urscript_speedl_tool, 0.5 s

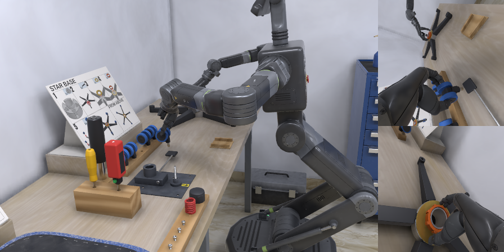R 30 522 1947, 1 100 1, -97 1 -25, 86, tips 15 -4 124, 24 97 125, 7 97 126, -10 40 66, -21 39 59. L -117 461 1335, -44 89 11, -24 0 -97, 41, tips 16 -18 124, 24 -74 125, 6 -74 125, -10 -43 56, -22 -42 51. Base. Camera 591, -1 32 95, 100 4 0

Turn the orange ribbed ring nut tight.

speedl(in_tool([0.001, 0.002, 0.000, -0.01, -0.02, -1.53]), a=5) # right
rq_move(25) # right
set_thumb([0.000, 0.000, 0.000]) # right
set_index([0.000, 0.000, 0.000]) # right
set_middle([0.000, 0.000, 0.000]) # right
set_ring([0.000, 0.000, 0.000]) # right
set_little([0.000, 0.000, 0.000]) # right
speedl(in_tool([0.000, 0.000, 0.000, 0.00, 0.00, 0.00]), a=5) # left
rq_move(187) # left
set_thumb([0.000, 0.000, 0.000]) # left
set_index([0.000, 0.000, 0.000]) # left
set_middle([0.000, 0.000, 0.000]) # left
set_ring([0.000, 0.000, 0.000]) # left
set_little([0.000, 0.000, 0.000]) # left
set_base([0.000, 0.000, 0.000])
